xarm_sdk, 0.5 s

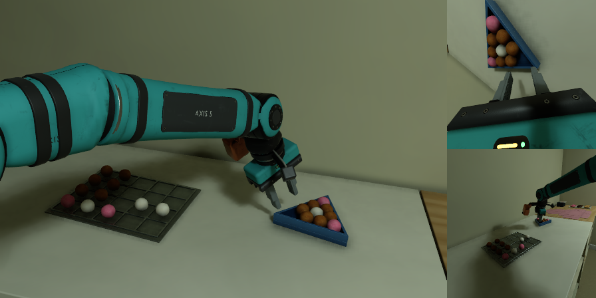R 937 -104 67, 40 -17 -90, -84 34 -43, 39. Camera 166 -444 558, 76 49 -42, 56 -83 5
arm.set_servo_cartesian([936.6, -104.1, 67.2, -154.5, -0.5, -112.3])
arm.set_gripper_position(302)

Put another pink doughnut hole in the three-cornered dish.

arm.set_servo_cartesian([853.1, 11.4, 70.3, -163.5, -1.7, -106.7])
